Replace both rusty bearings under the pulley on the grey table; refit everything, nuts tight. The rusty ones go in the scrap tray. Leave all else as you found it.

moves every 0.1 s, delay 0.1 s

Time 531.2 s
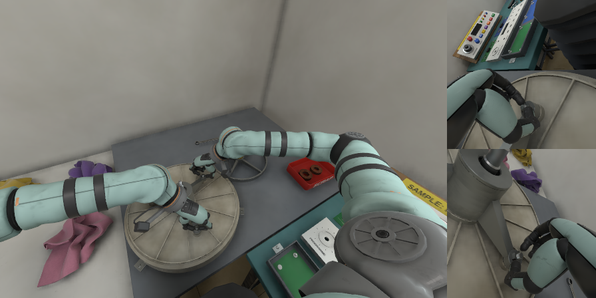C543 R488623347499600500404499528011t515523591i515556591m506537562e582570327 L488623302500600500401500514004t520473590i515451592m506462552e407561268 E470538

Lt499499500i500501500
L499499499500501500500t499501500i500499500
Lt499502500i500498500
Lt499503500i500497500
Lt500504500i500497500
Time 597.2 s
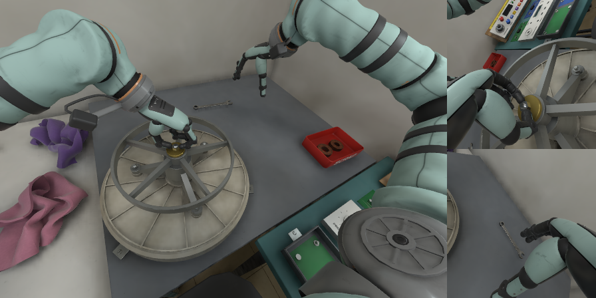C549 R524557358500600500437500578081t513489603i520589604m506589605e603534309 L483571311501600501400501493006t515475590i516449592m506464558e409546262 E470538

Lt499501500i499496500m500500501
L500499499500496500500m500500502
L499499499500475501500m500500503
L498499498500453501500
L498498497500444500500i499500500m500500502e485472486
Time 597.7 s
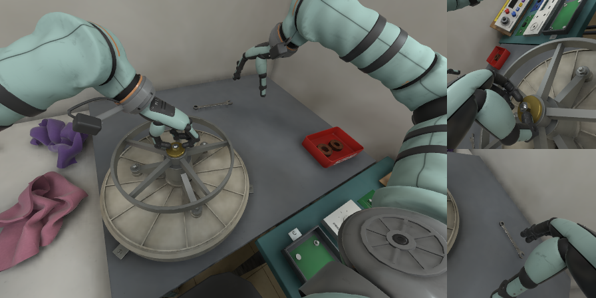C549 R524557358500600500437500578081t513489603i520589604m506589605e603534309 L483571311499600500403500476011t514477590i515444591m506464560e407544261 E470538

L499498497500443499500
L500498498500442499500
L500498499500441500500t500500501
L499498498500441500500
L499498498501442500500t500498500i500502500
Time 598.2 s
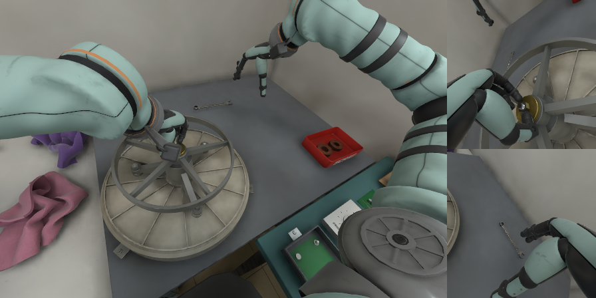C549 R524557358500600500437500578081t513489603i520589604m506589605e603534310 L483571310500600499477499403011t514477590i514444591m506464562e409522258 E470538

L499498498501441501500t500495500i500505500
L499498497500445501500
L500497497500466501500t500498500i500505500
Lt500502500i500505500
L499499499500498500500i500503500
